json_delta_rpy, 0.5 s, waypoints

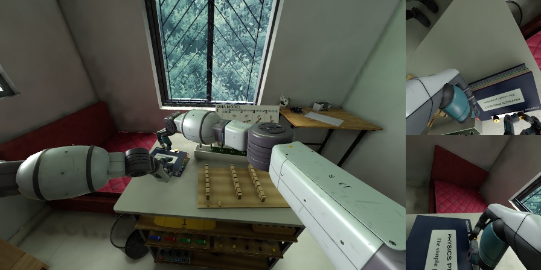R 916 232 54, 0 0 -100, 73 69 0, 5, tips 25 40 133, 27 74 135, 9 56 78. L 763 167 76, 94 -25 -25, 30 19 94, 0, tips 22 -43 153, 24 -73 155, 9 -54 93. Base. Head 0 32. Camera 241 -1 573, 85 0 -53, 0 -100 0

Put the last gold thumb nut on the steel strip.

{"right": {"position": {"x": -1.4, "y": -1.3, "z": -0.9}, "rotation": {"roll": -0.3, "pitch": 0.0, "yaw": -30.5}, "grip": 0.00, "thumb": {"thumb_x": 0.9, "thumb_y": 6.0, "thumb_z": -2.0}, "index": {"index_x": 1.0, "index_y": -6.1, "index_z": -2.0}, "middle": {"middle_x": 0.0, "middle_y": -0.4, "middle_z": 0.3}}, "left": {"position": {"x": 0.2, "y": 1.5, "z": -7.7}, "rotation": {"roll": 0.1, "pitch": 0.0, "yaw": 0.1}, "grip": 0.06, "thumb": {"thumb_x": 0.0, "thumb_y": -0.1, "thumb_z": 0.0}, "index": {"index_x": -1.7, "index_y": -15.9, "index_z": 2.0}, "middle": {"middle_x": -0.3, "middle_y": -0.1, "middle_z": 0.4}}, "base": {"forward": 0.1, "left": 0.0, "turn_left": 0.0}, "head": {"pan": -0.1, "tilt": 0.2}}
